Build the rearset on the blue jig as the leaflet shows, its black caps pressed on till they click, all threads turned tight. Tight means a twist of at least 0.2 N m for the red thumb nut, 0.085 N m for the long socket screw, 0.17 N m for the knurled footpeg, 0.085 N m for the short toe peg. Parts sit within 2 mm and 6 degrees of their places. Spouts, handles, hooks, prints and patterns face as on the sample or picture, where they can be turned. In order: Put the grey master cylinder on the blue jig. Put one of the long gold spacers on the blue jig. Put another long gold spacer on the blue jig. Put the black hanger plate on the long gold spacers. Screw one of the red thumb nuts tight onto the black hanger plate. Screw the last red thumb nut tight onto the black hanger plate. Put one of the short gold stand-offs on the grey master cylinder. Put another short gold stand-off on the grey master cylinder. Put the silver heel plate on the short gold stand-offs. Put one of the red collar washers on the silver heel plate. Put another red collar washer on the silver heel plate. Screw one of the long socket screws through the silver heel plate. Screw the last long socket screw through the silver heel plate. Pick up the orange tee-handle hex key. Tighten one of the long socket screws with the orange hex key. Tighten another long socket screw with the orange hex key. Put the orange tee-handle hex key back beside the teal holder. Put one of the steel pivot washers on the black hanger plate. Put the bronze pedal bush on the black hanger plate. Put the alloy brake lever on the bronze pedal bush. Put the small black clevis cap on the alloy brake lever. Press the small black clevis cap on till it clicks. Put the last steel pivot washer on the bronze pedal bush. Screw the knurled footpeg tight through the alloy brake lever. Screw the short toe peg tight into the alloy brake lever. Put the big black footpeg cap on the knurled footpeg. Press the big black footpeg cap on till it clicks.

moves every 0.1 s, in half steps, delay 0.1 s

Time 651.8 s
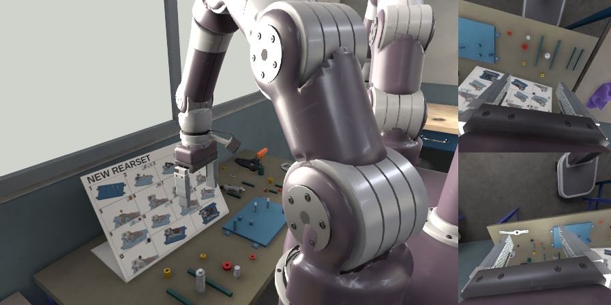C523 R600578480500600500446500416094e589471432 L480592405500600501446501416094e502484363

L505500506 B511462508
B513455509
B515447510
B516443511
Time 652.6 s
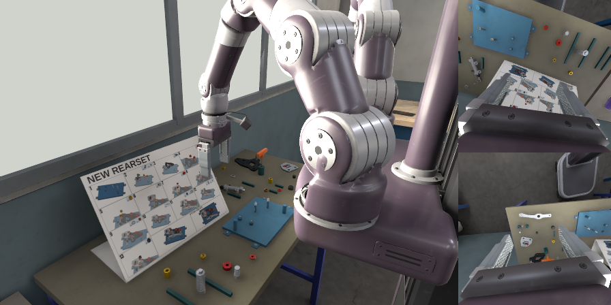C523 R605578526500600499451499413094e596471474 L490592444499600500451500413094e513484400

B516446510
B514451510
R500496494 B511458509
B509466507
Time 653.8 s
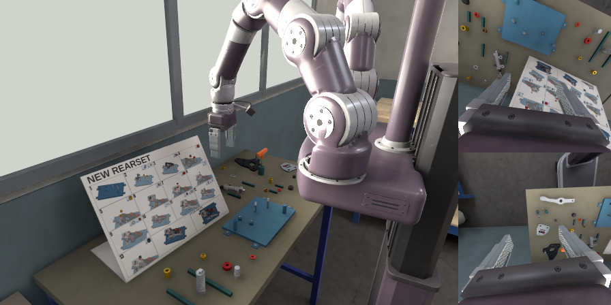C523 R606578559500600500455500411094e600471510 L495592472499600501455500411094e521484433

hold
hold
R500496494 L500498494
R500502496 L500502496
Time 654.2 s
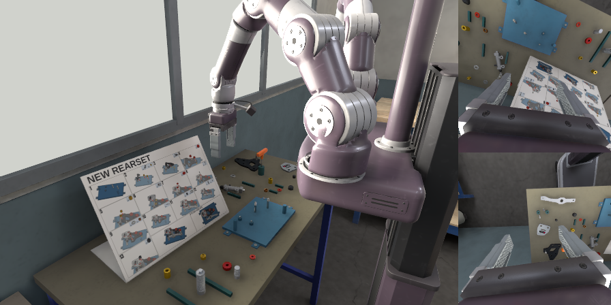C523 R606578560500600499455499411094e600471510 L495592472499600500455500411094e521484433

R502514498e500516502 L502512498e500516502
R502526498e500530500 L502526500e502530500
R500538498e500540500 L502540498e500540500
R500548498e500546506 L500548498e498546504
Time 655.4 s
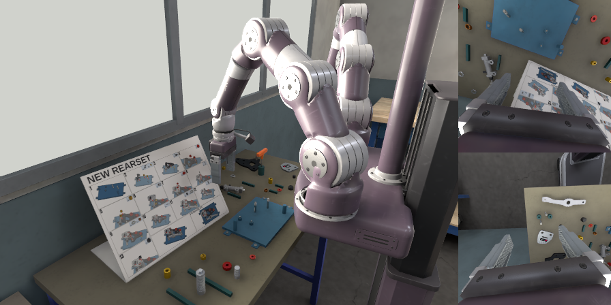C523 R606602559500600499455499411094e600493511 L495616472499600500455500411094e521506434

R502538498e500542500 L500540498e500542500
R500536496e500542498 L500538498e502540500
R500526496e500538494 L500528498e504534496
R500512498e500522496 L502514496e504520496
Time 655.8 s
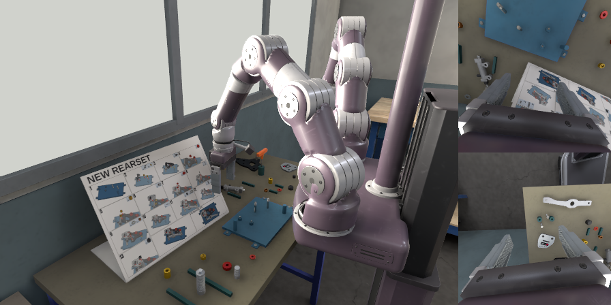C523 R606611559500600499455499411094e600502511 L495624473499600500455500411094e521515434

L502502496
hold
hold
L500500498
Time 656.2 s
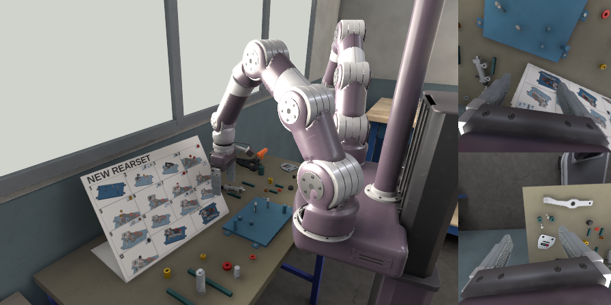C523 R606612560500600499455499411094e600505510 L495625472499600500455500411094e521517433

hold
E509499
E532497
E564493
E598490
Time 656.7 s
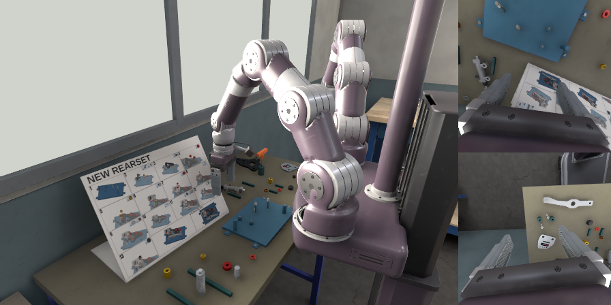C523 R606612560500600499455499411094e600505510 L495625472499600500455500411094e521517433

E623487
E637486
R501500496 E636485
E622487
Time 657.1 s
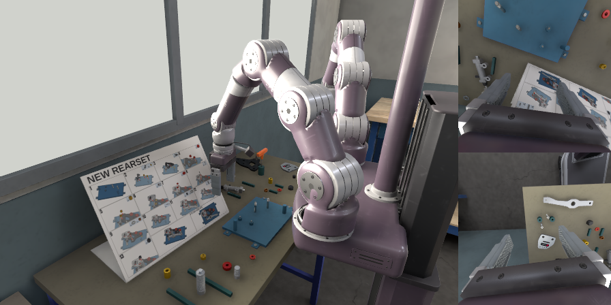C523 R606612560500600499455499411094e600505511 L495625472499600500455500411094e521517433

E595490
E559494
hold
hold
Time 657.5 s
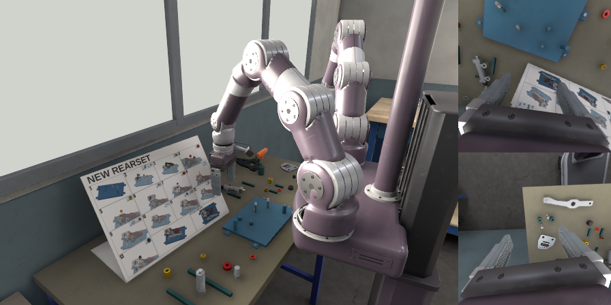C523 R606612559500600499455499411094e600505511 L495625472499600500455500411094e521517433

hold
hold
hold
hold
R487492491500494500500 L494494487500496500500
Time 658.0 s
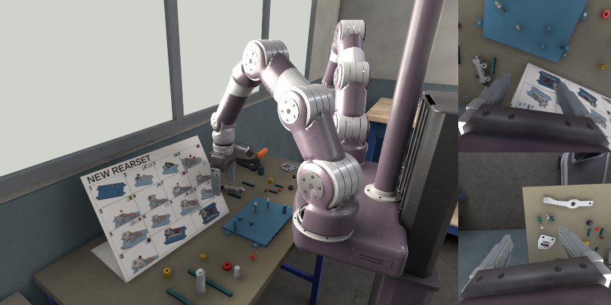C523 R606612559500600499455499411094e600505511 L495625472499600500455500411094e521517433

R471490485500486500497 L487492473500492500489
R445494469500474500500 L473496446500484500500
R418500457500460500496 L458502422500476500483
R402506451500452500500 L449508409500470500500
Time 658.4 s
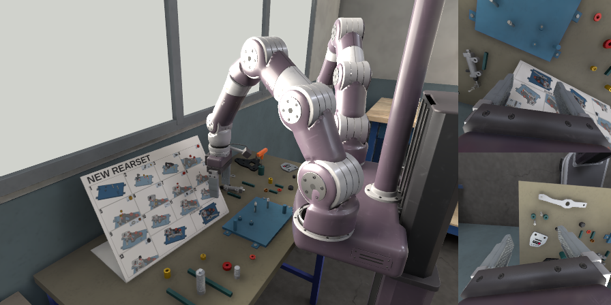C523 R597611555500600499468499405089e597503508 L491625465499600500463500407073e520515429

R394510449501450502500 L447512401500468500490
R393514447499448503500 L446516399500466500500
R393516447499448503495 L446516399498466501490
R393516447499448503500 L447516398498466501500
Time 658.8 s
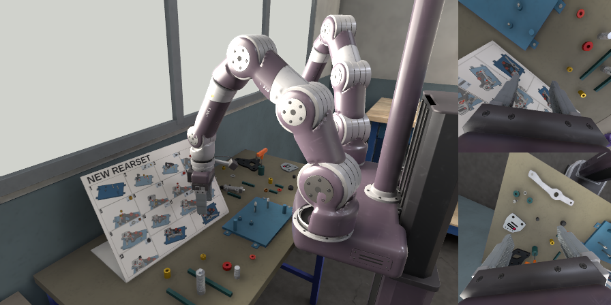C523 R575614544501600500506500400084e587501503 L479628444500600501487501401053e512514419

R392516445499448503500 L446518397498466501490
R392514445499448503500 L446520399498468501500
R392514445499448503495 L447522401498468501492
R392516445498448501500 L450526406498470501500
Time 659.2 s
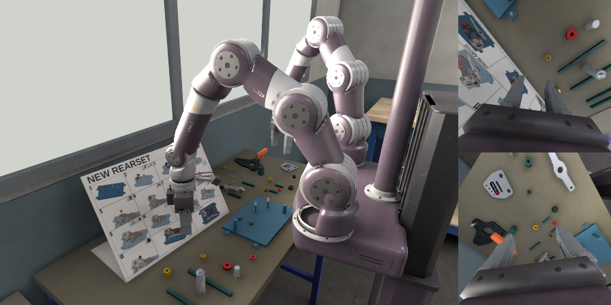C523 R551618533501600500543500410079e576503500 L467632422500600501512501401035e503516409

R390516446498448501500 L453530411498472501495
R391518448499448503500 L460536426499476503500
R394520449498448504495 L470538445499482503500
R399526448498450504500 L485532469498490501500
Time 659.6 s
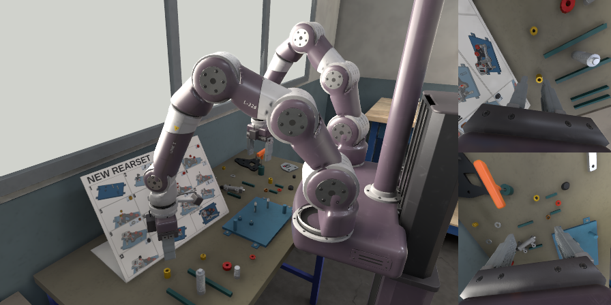C523 R528622522501600501574499433074e562507497 L458639405500600501531501405030e494522399

R401534452499452503500 L494524487
R412548459499458503500 L500512496
R425562464498464501500
R449568476499474503500
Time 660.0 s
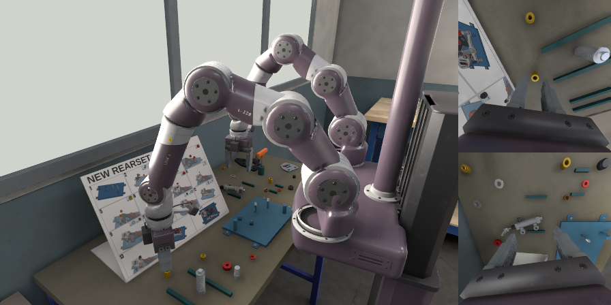C523 R508631512501600500592499461074e547515494 L456644402500600500533501406030e491526397

R469568484499484503497
R486552492499492503497
R496532498
R500514500
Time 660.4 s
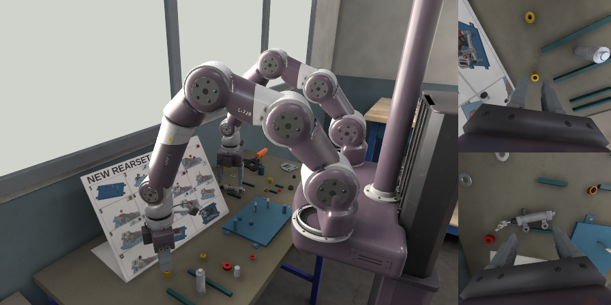C523 R502643509501600500596499471071e537526495 L456644402500600500533500406030e491526397

R503504501
hold
hold
hold
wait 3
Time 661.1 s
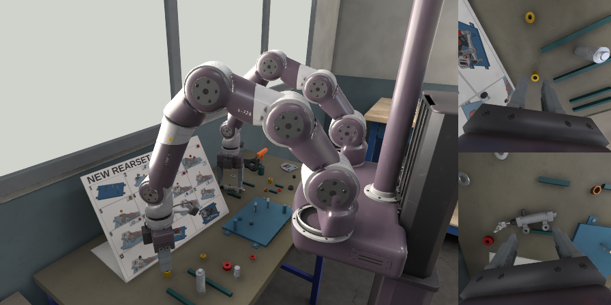C523 R502645509500600500596500471071e536527495 L456644402500600500533500406030e491526397

R503496501 L504496500
hold
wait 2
R503512498499500498500
R506524494
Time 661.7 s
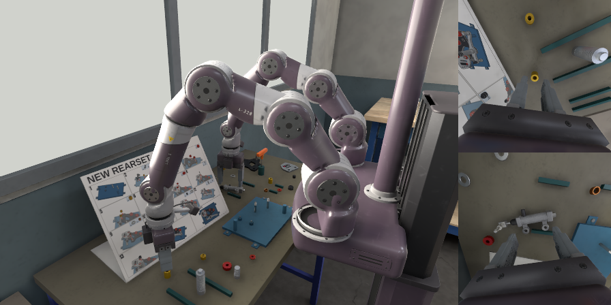C523 R502644509500600500596500471071e536527495 L457643402500600500533501406030e491526397

R505532497499500498500
R503534498
R503526501
R503516501
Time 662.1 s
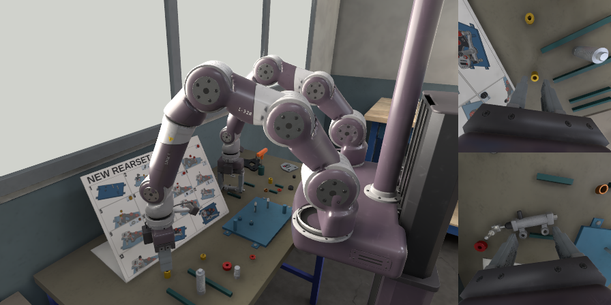C523 R503651508502600499596498471071e533532496 L457643402500600500533501406030e491526397

hold
R502500499
hold
R502498499500500500460
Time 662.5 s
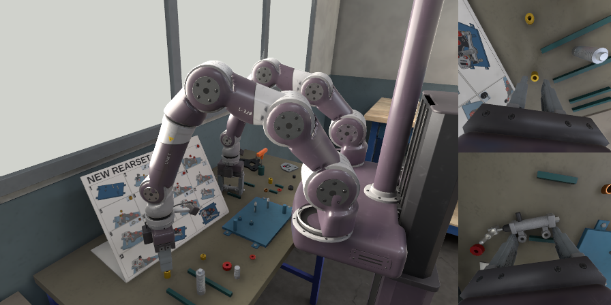C523 R503653508502600499596498471071e532534497 L457643402500600500533501406030e491526397

R502498499500500500460
R500498500500500500460
R500498500500500500490
R500498500501500502490
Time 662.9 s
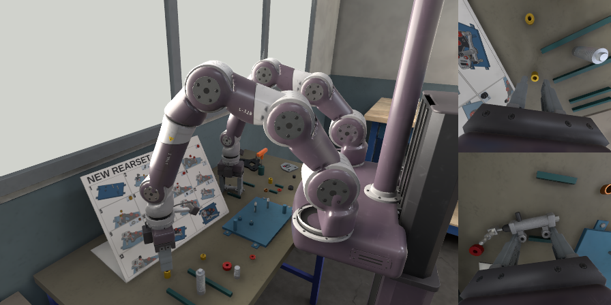C523 R503653508502600499596497471061e532534497 L457643402500600500533500406030e491526397

R500498500501500502490
hold
hold
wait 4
R502482499
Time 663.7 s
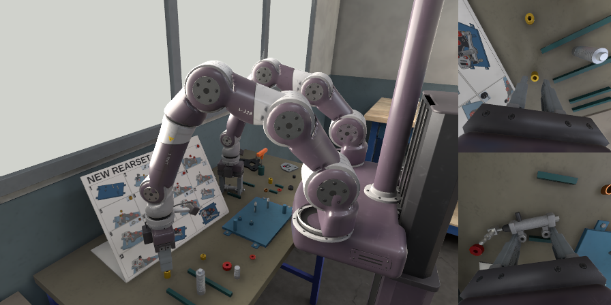C523 R503653508502600500596498471061e532534496 L457643402500600500533500406030e491526397

R504466495499510503500
R514456481501542502500
R526454467501574502500
R533456458500596500500
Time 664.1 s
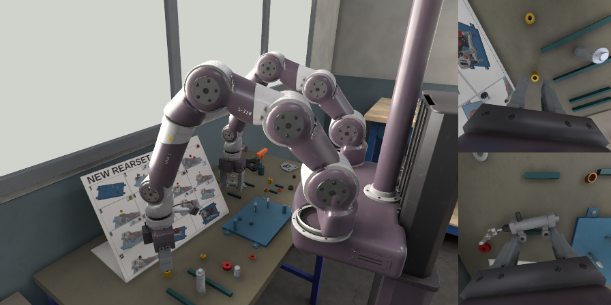C523 R504646506500600500588500452061e535528495 L457644402500600500533500406030e491526397

R537458453499606498500
R536460451499610498500
R533464451500608500500
R530470450500610500500
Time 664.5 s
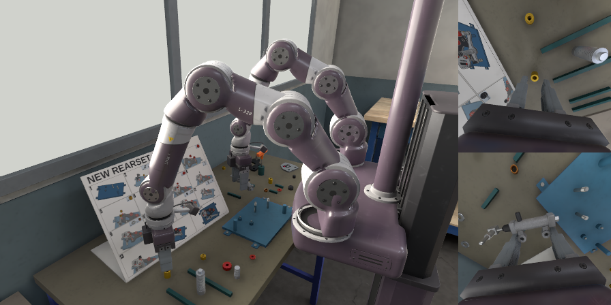C523 R512638496500600500527500404061e542519488 L457644402500600500533500406030e491526397

R524476449497610499500
R519482448497610499500
R516488447499610498500
R511496446500610500500
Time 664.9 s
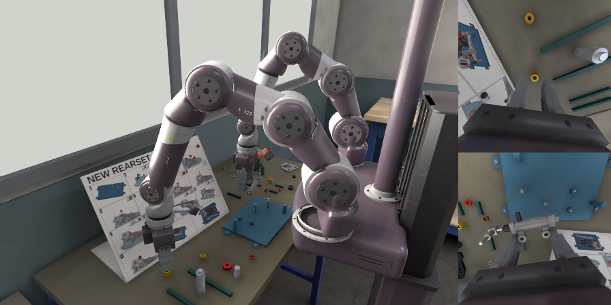C523 R516633485500600500448500415061e547513480 L457643402500600500533500406030e491526397

R505502445500610500500
R500508443498608501500
R497514443498608501500
R495522444500608500500e471516466 Le502500499
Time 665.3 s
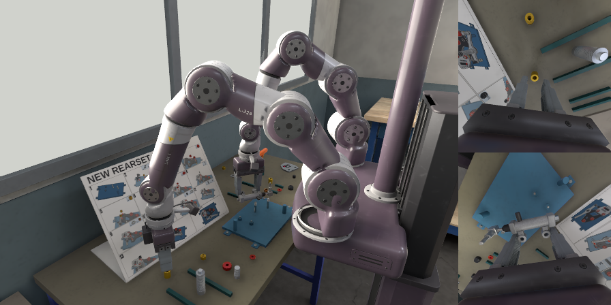C523 R516634473500600500402500480061e546513473 L457643402500600500533500406030e491526397

R495530444500604500500
R496538453500588500500
R496544464500566500500
R499540479500540500500
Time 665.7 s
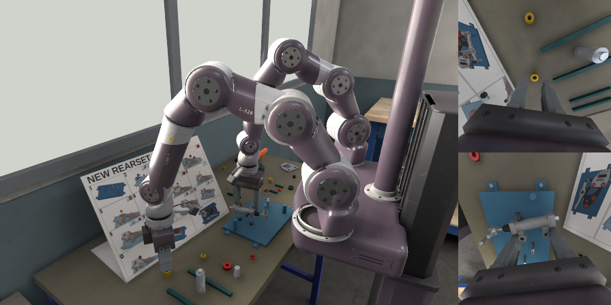C523 R515642462501600501412501548061e540518465 L456644402500600500533501406030e491526397

R502528492501518502500
R503514498501506502500
hold
hold
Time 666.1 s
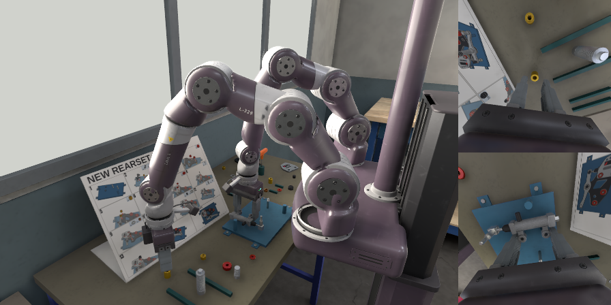C523 R515647460501600502420500560061e536523463 L456644402500600500533501406030e491526397

hold
R502500499
R503504498
R504510500
R503512501498498501500
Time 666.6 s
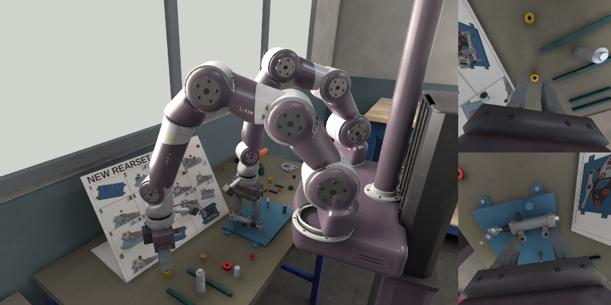C523 R515648460501600502420500560061e536523462 L456644402500600500533501406030e491526397

R503508501
R503506501497500499500
R503504501
R503504501
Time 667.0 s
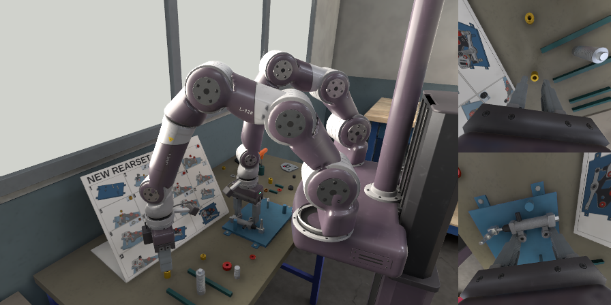C523 R515650460502600501419501559061e535525463 L457644402500600500533501406030e491526397

R503502501498500501500
hold
hold
hold
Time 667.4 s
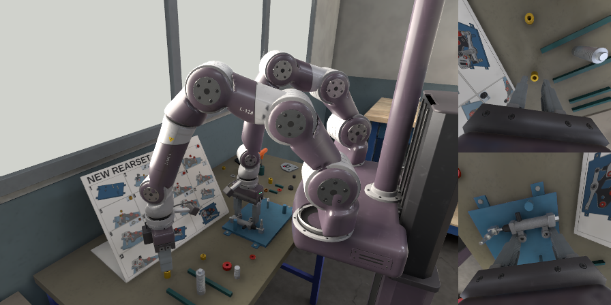C523 R515651460500600500419500559061e534526463 L457643402500600500533501406030e491526397

R503498501500500500500
hold
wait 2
R503498501500500500510
hold
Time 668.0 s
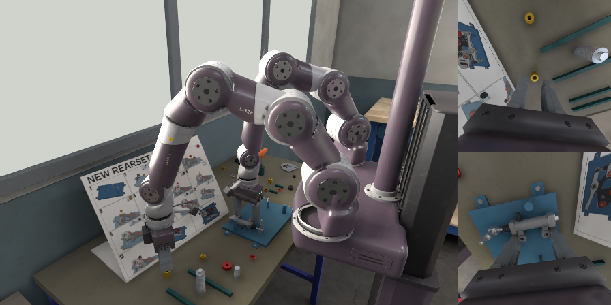C523 R515651460500600500419500559061e534526463 L456644402500600500533501406030e491526397

hold
hold
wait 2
R502484499499500498500 L501482502
R502466499 L501464502498498501500
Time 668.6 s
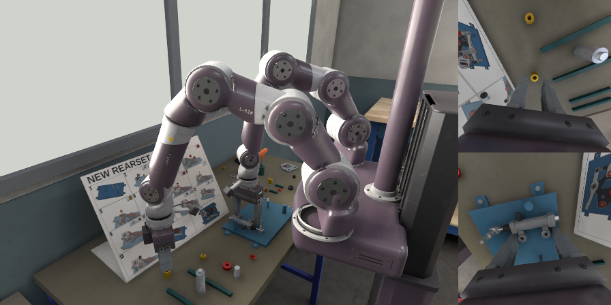C523 R515650460501600500419500559071e534526463 L457644402500600500533501406030e491526397

R503442501 L503444501
R504430502499500503500 L504434500
R503442501 L504444500
R503462501 L503464501
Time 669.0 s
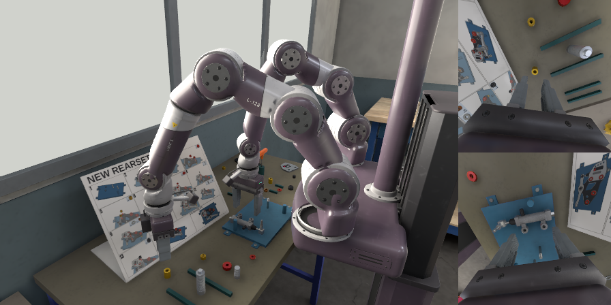C523 R515640460500600499419501559071e541517464 L456633402499600500534500406030e497519396

R501482502 L501484502
R498494501
hold
hold
